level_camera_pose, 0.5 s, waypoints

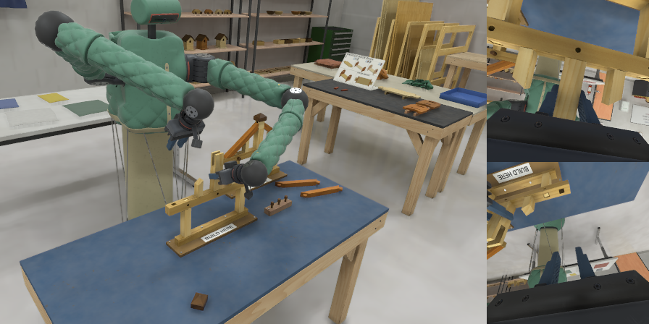R -183 496 1109, -39 82 43, -74 0 -67, 30. L -48 655 1220, -62 42 66, -73 0 -68, 35. Base. Camera 1651, 3 44 90, 100 -8 0
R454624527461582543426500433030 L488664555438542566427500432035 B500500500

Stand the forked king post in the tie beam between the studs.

R454624527461582543426500432030 L488665555438542566427500432025
